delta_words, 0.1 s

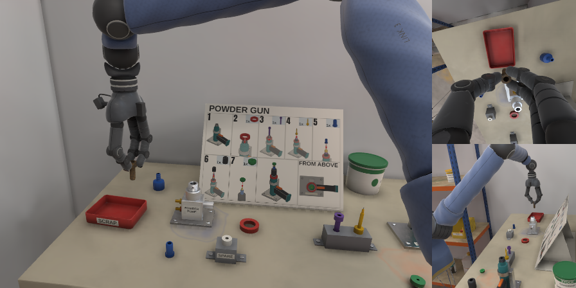R -207 303 686, 0 100 1, 36 -1 93, 7, tips 0 -15 175, 15 13 177, -15 16 178. Base. Camera 468, 1 35 94, 100 -3 0

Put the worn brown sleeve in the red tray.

R left 37 down 29 away 1 tipaway 0 close 7t500525487i500482492m500477490 B500500500
